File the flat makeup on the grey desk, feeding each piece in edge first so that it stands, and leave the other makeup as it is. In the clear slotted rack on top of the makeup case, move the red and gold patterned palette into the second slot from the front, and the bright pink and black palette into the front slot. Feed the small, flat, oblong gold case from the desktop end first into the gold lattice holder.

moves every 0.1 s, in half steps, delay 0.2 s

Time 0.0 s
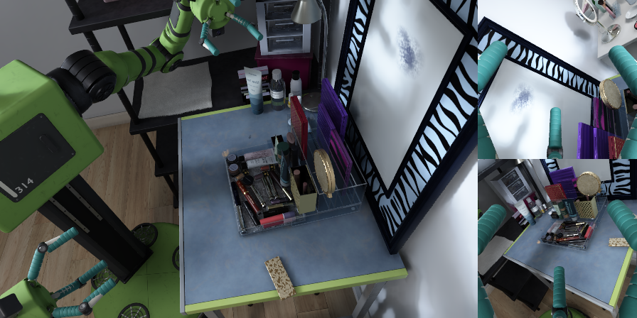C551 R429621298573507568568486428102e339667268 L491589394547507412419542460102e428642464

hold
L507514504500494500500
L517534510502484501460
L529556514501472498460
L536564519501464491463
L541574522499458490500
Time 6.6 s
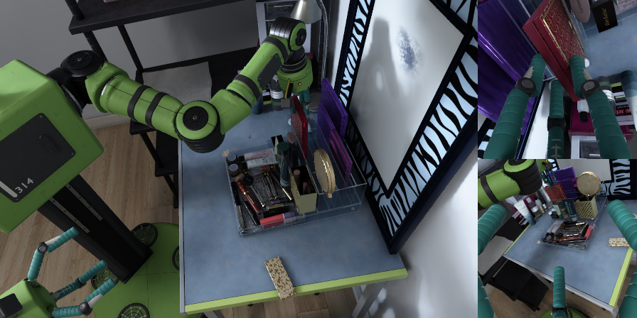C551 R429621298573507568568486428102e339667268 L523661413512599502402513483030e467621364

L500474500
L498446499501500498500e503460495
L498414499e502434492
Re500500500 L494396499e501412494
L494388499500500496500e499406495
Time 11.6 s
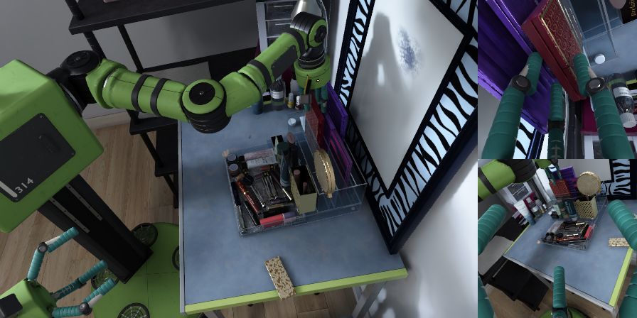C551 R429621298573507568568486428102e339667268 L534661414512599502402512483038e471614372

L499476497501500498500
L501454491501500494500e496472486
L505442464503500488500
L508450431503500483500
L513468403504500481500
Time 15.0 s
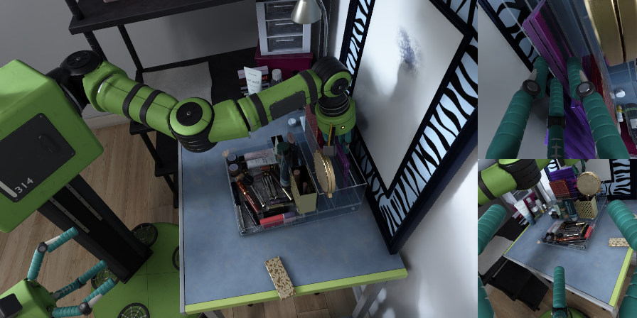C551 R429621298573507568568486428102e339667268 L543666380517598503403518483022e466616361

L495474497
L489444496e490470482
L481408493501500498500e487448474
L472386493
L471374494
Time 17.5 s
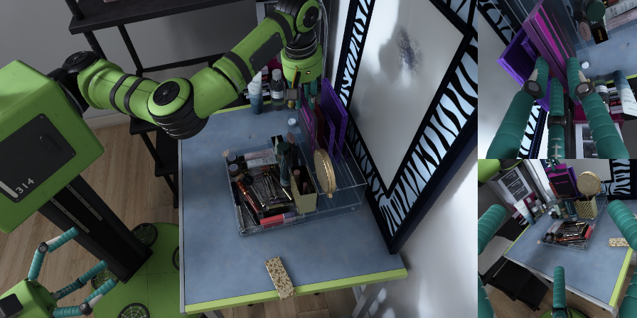C551 R430621298573507568568486428102e339667268 L524640395509600502402509483021e462600357

L512596503499500509500
L511600502
L508594502499500506500
L504570500e503530506
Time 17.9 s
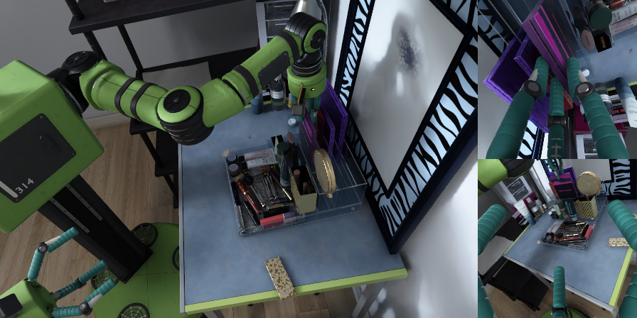C551 R430621298573507568568486428102e339667268 L526658395503600501402504483021e464608359

L502546501
L500522500
L500510500500500500510
hold
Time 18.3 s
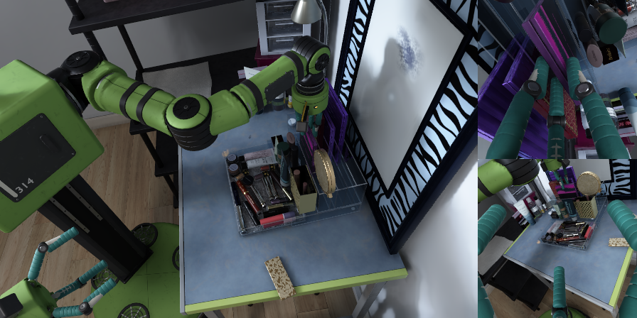C551 R430621298573507568568486428102e339667268 L527666395502600501402502483021e465613360

hold
hold
hold
hold
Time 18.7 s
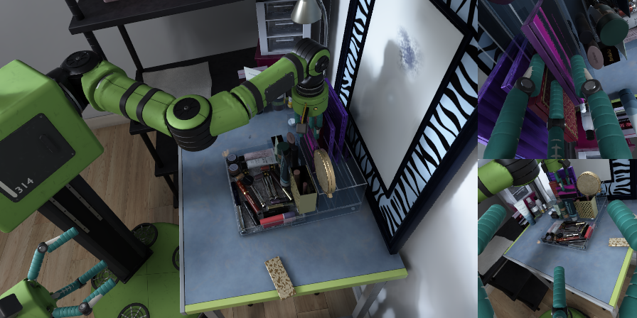C551 R429621298573507568568486428102e339667268 L527666395502600501402502483031e465613360

hold
hold
hold
L500472500500502500500
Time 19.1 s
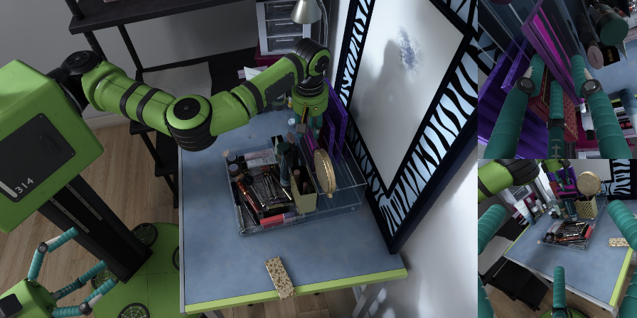C551 R429621298573507568568486428102e339667268 L527666395502600501402502483031e465613360

L500446500499508495500
L503426502496524475500
L507428504495540453531
L509442505497554438500
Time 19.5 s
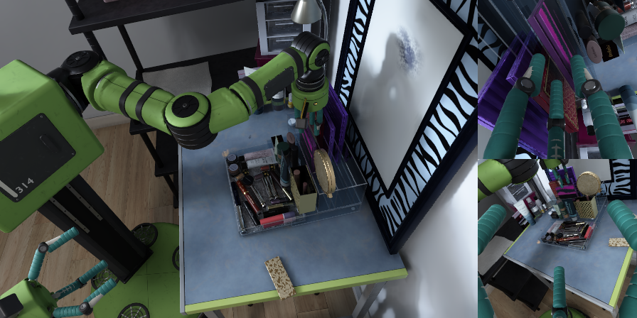C551 R430621298573507568568486428102e339667268 L527659395507600500401506488031e464609358

L510456506499560430500
L513470505505562429500
L513478505510562427500
L511482502518564430500
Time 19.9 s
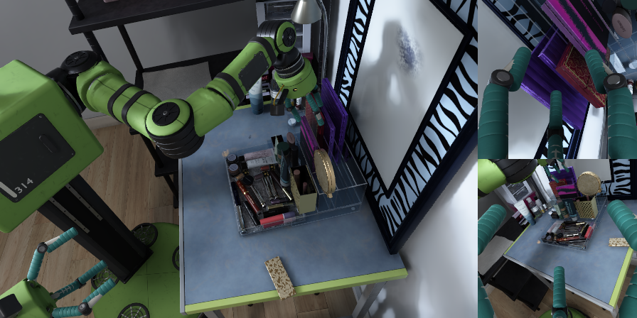C551 R429621298573507568568486428102e339667268 L529650396543590490412544519062e458608350

L507484500523564430500
L506488494529564431500
L502490492533562431500
L500492488540562433500
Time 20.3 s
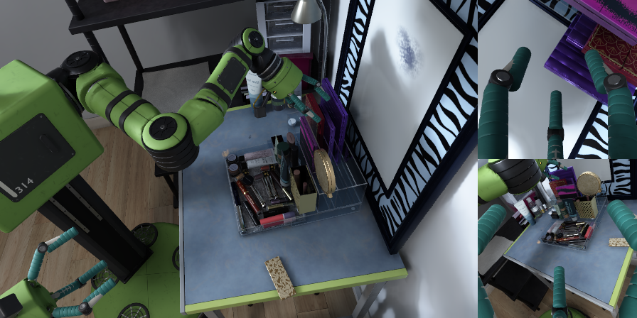C551 R429621298573507568568486428102e339667268 L530647396572565476457570557062e456615348

L495494485543560435500
L490498478548560438500e494572518
L482502471552560440500e490572517
L477504464555560442500e485572517
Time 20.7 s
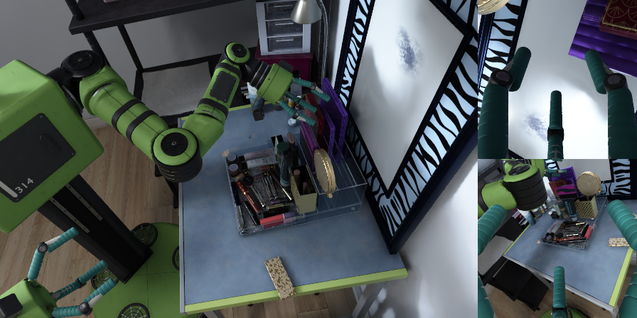C551 R429621298573507568568486428102e339667268 L530647394581545463501561579062e455628351

L472510460557558446500e480574518
L467514453560558449500
L460518446561560452500
L453524438561562455500
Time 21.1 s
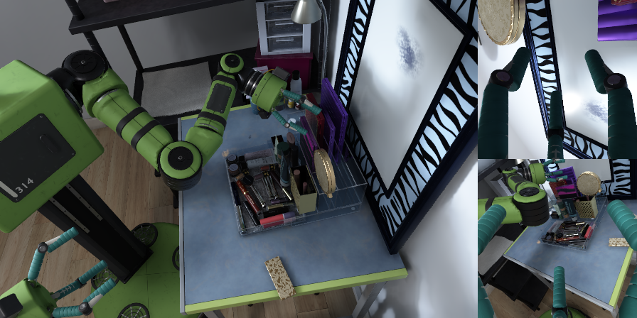C551 R429621298573507568568486428102e339667268 L525648387579534448546524586062e452640354

L448528430559564458500
L443534423556566461500e443596541
L439538418555568462500e432610560
L433548409552572463500e425612577
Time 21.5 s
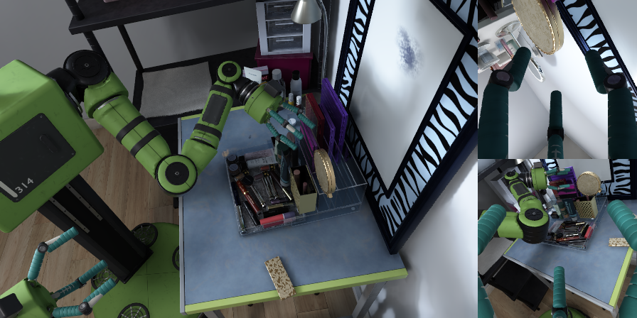C551 R429621298573507568568486428102e339667268 L517652375565537434575480563062e444653357

L430554401549574464500e425600588
L428564393546578462500e427592601
L430574387542578460500e433580614
L435586385539576453500e441564623
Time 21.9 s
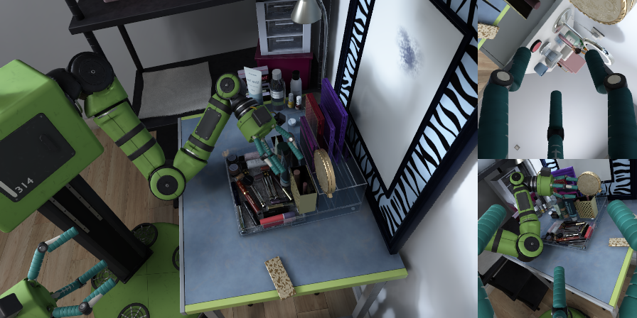C551 R429621298573507568568486428102e339667268 L505661359543548424585449516062e431672371

L442598385538572448500e450546605
L457614396535564440500e452530574
L474624406532556433500e454520547
L490622429526544436500e456514532
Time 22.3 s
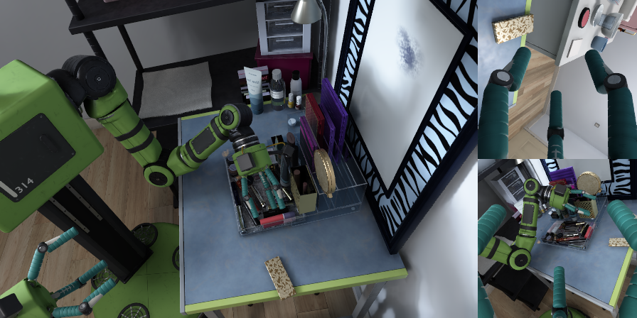C551 R429621298573507568568486428102e339667268 L495680337524558422557427463062e422681389

L501614452521530445500e462512524
L508594475513518459500e471508518
L509574489506510474500
L508546495504504486500
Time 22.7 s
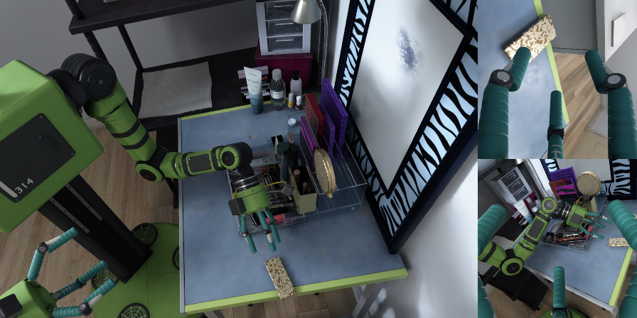C551 R429621298573507568568486428102e339667268 L494697329526559424527420447062e415683394

hold
hold
L502500501
hold
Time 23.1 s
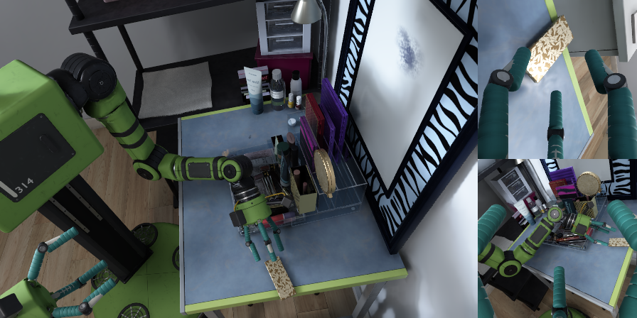C551 R429621298573507568568486428102e339667268 L495703329529559424521419445062e414683395

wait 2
L502502501
L503506499
L504510498
L504512498
L504514498500502500500
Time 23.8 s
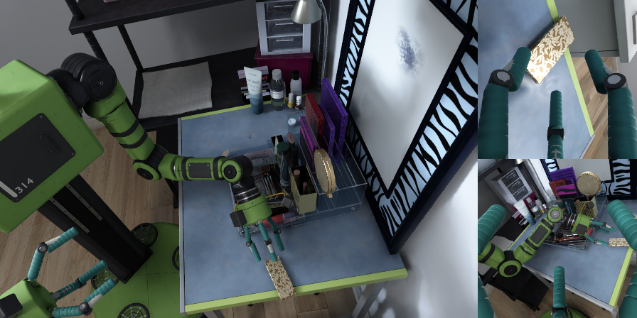C551 R429621298573507568568486428102e339667268 L495704328529559425521419445062e414683395

L504514498
L504514498
L504514498
L504512498
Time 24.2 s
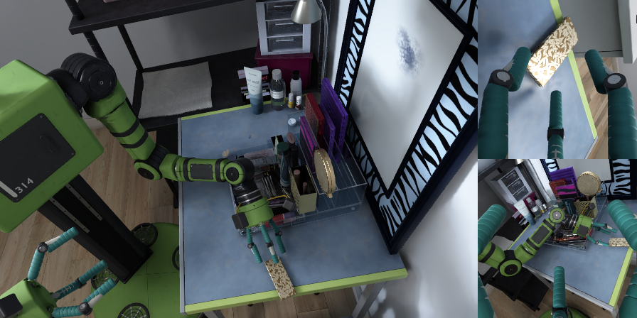C551 R429621298573507568568486428102e339667268 L496706328528559424521419445062e415683395

L503514499
L501514498
L500514500
L500512500
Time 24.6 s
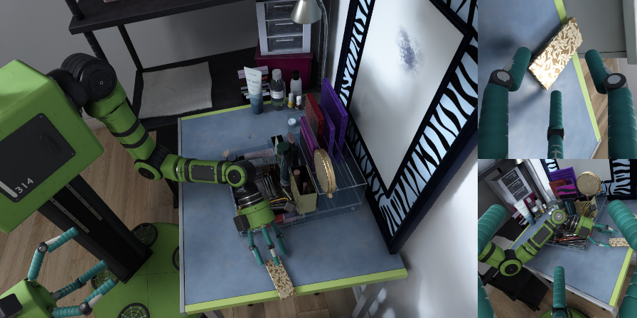C551 R429621298573507568568486428102e339667268 L496708328528559424521419445062e415683395

L500512500
L500512500
L500500500
hold
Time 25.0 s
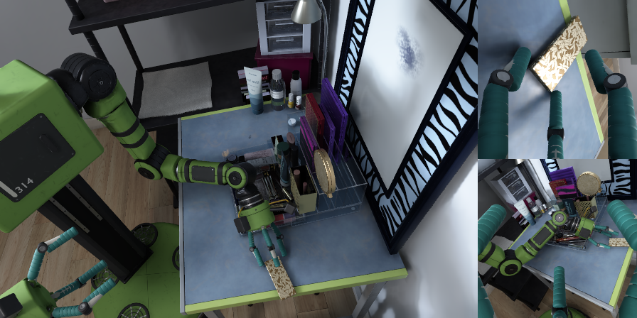C551 R429621298573507568568486428102e339667268 L496710328528559424520419445062e415683395

hold
hold
hold
hold
L500500500500500500477
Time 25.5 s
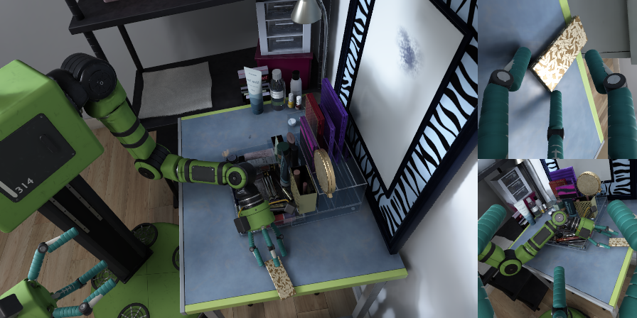C551 R429621298573507568568486428102e339667268 L496710328528559424520419445062e415683395

L500502500
hold
L500502500
hold
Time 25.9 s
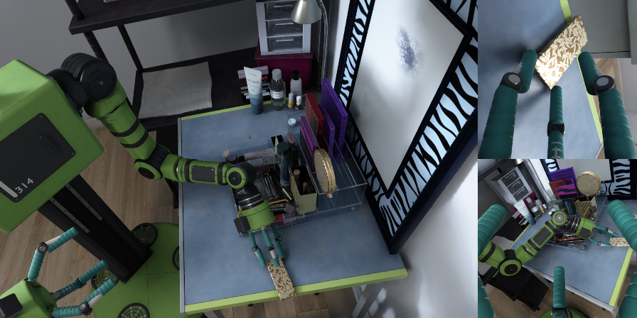C551 R429621298573507568568486428102e339667268 L496710328528559424520419445048e415683395

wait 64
L500498500
L500478500506502497500
L502454501513506494500
L505440503522512490500
L507442509529518489500e550488502
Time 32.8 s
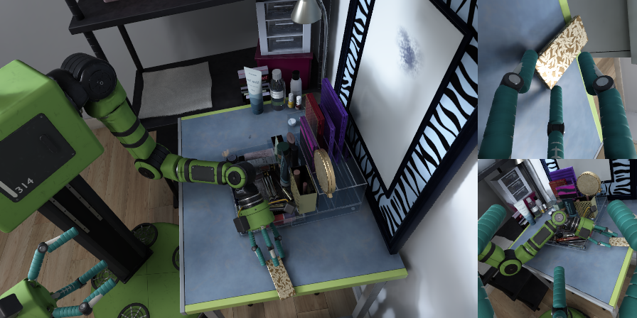C551 R430621298573507568568486428102e339667268 L496707328528561426519421442048e416683396

L507448516533524491500
L507450523535528492500
L508446530535528492500
L507440532533528491500
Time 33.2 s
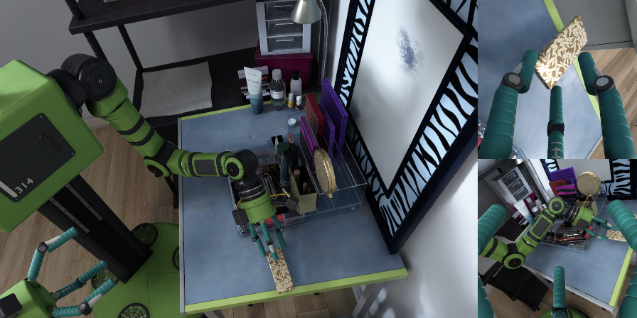C551 R429621298573507568568486428102e339667268 L497696331522574436504434425048e426681397

L507436532532528489500
L506434529533528487500
L507434527534528485500e580452522
L508434526534526485500e583444528
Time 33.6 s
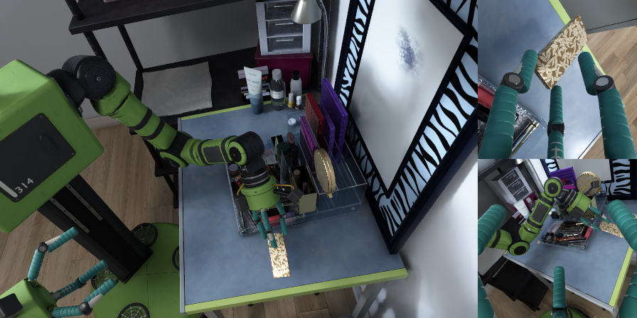C551 R429621298573507568568486428102e339667268 L498685336518584449487451414048e438675400

L510438527535524484500e584438531
L510440527534524485500e577434527
L510442527534524485500e573430522
L512442528534526485500e566426518
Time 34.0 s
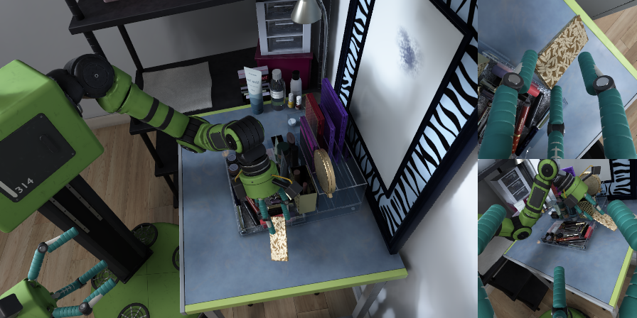C551 R429621298573507568568486428102e339667268 L500676340519591463471469409048e453665404

L512444528536526486500e561424515
L513446529536526486500e556424512
L514448527534526485500e550422513
L514450527534526485500e547418518
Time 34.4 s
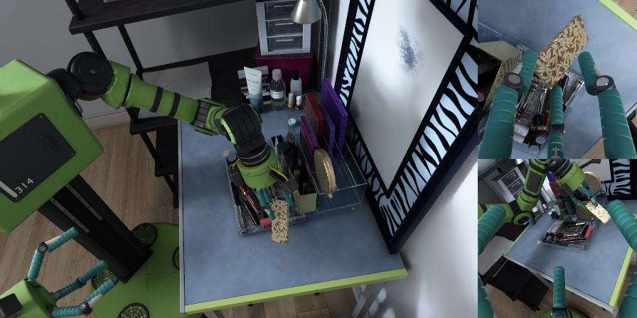C551 R429621298573507568568486428102e339667268 L502665345524596482454495411048e464652407

L514450527534526485500e542412523
L515452530533526487500e537412524
L517454531531528486500e530416524
L517458533531528486500e523424520
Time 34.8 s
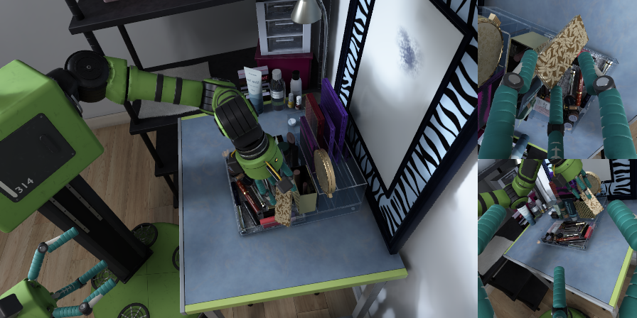C551 R429621298573507568568486428102e339667268 L504657349530595496442515420048e471637410

L517462533531528486500e517432519
L519464534531530486500e511440520
L519468534530532485500e506448525
L521472535527532486500e502454532
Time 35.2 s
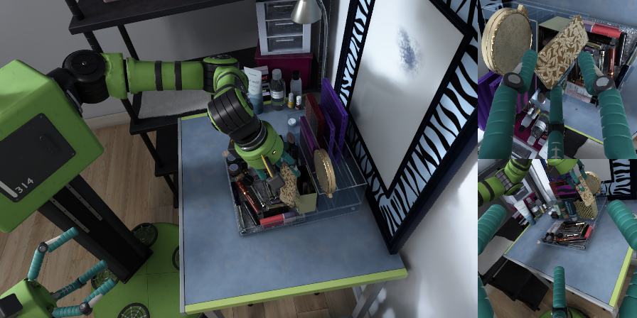C551 R429621298573507568568486428102e339667268 L507650355538592508432534435048e474625414

L523478536527534486500e499454537
L523482539524534486500e494462545
L523492536520536486500e491464548
L521498535517534487500e486468555
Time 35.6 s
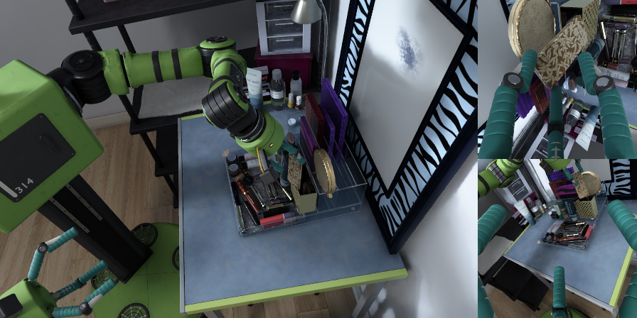C551 R429621298573507568568486428102e339667268 L512646362550586514424551459048e475617420

L518506529512530488500e485458554
Re499496502 L515510525508526491500e482440550
L511520520505522496500e480432546
L509528519504518498500e481436536
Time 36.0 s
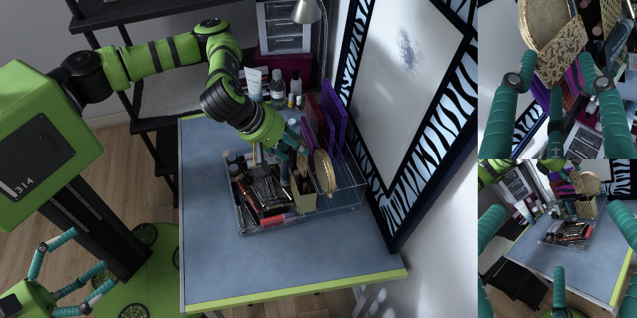C551 R429621298573507568568486428102e339666269 L515647367558581511422558477048e472610429

L505524515503512499500e487460522
Le492478514
hold
L500502500
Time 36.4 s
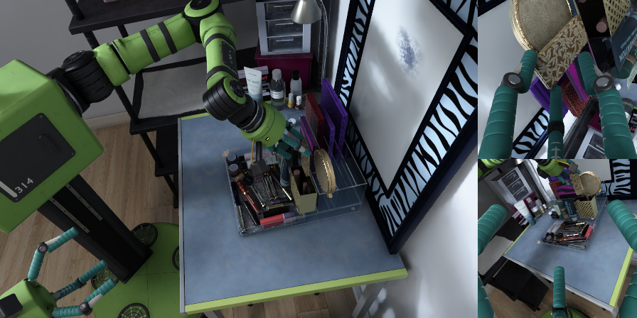C551 R429621298573507568568486428102e339667268 L516650369559580508421559484048e469602434

hold
hold
hold
hold
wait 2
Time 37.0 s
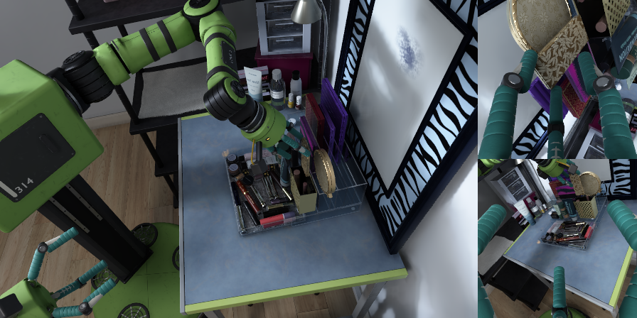C551 R429621298573507568568486428102e339667268 L516651369559581508421559484048e470601434

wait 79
L499516502
L497532501
L497548501
L499556502
L500570500
L500582500
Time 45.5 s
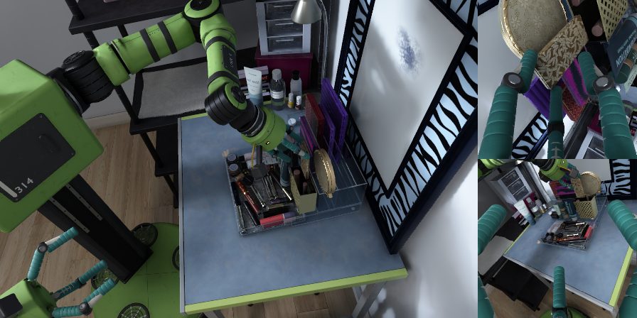C551 R429621298573507568568486428102e339667268 L515656370559581508421559484048e470603434

L500590500
L500588500
L500570500
L497550501
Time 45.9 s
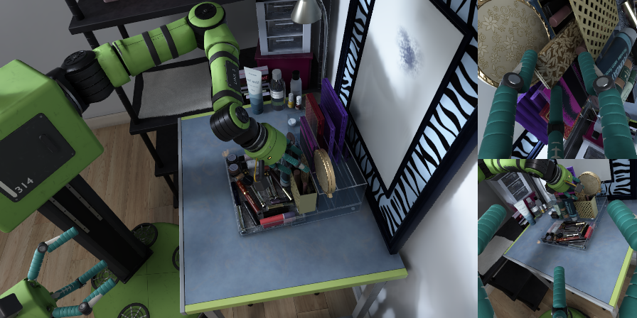C551 R429621298573507568568486428102e339667268 L516672370559580508421559484048e471608432

L498526499
L498510499500502500510
L500506500499502502506
hold
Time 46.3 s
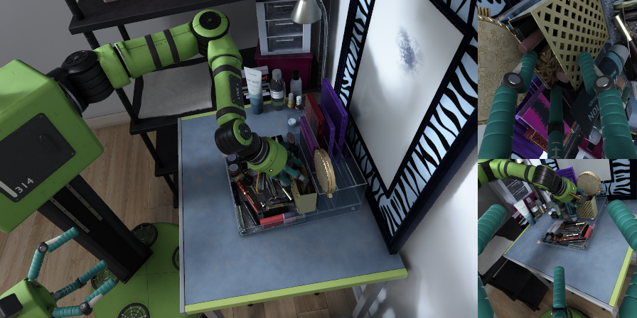C551 R429621298573507568568486428102e339667268 L515678370559580508421560484048e471610431

hold
L500502500
hold
hold
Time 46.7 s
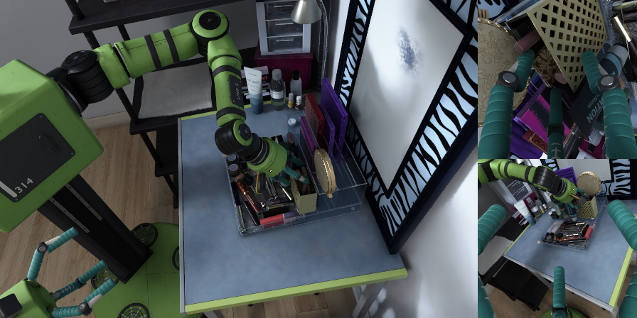C551 R429621298573507568568486428102e339667268 L516679370559581507421559484054e471610431

hold
hold
hold
L497478498
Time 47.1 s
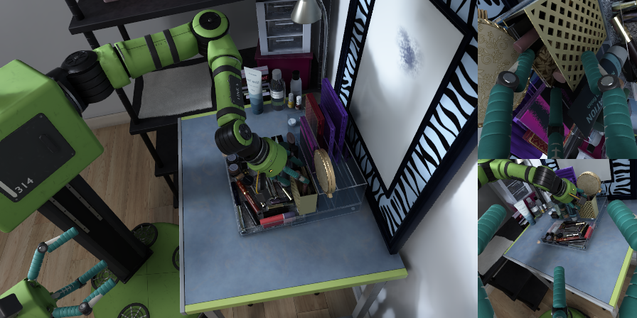C551 R429621298573507568568486428102e339667268 L515679370559581507421559484054e471610431

L492456498500500500536
L479436497
L465428496
L446426494e496472502
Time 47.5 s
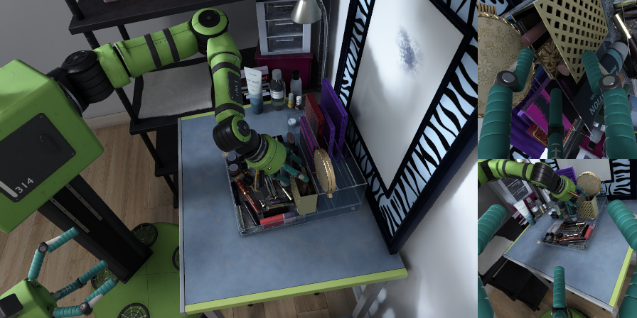C551 R430621298573507568568486428102e339667268 L514673369559581507421559484073e471608432

L428426488
L416428485
L414428484
L424436488
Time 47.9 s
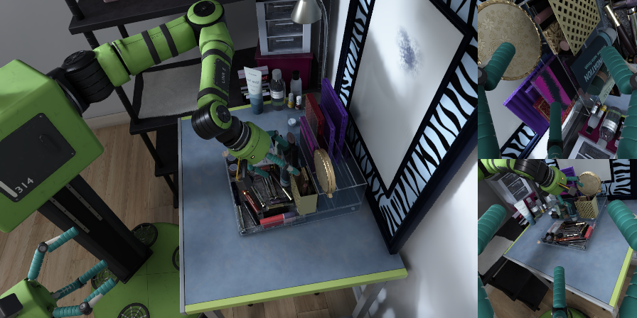C551 R429621298573507568568486428102e339667268 L501658367559581507421559484090e470604433

L438448491
L461470496
L481486496
hold
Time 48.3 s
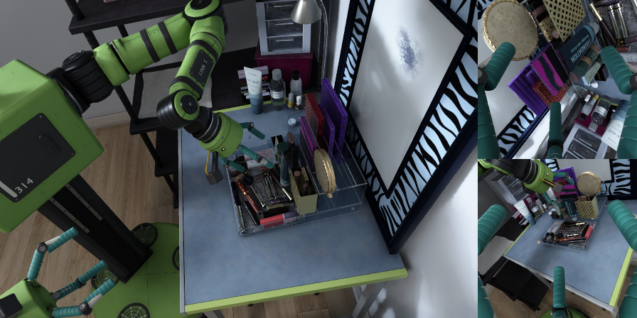C551 R429621298573507568568486428102e339667268 L491650366559581507421559484090e471600430

hold
hold
hold
hold
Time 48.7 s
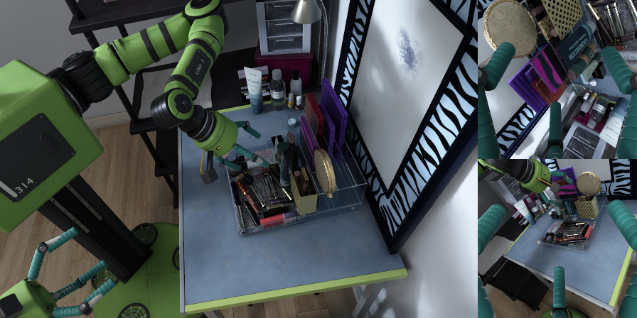C551 R429621298573507568568486428102e339667268 L491650365559581507421559484090e471600430

hold
hold
hold
hold
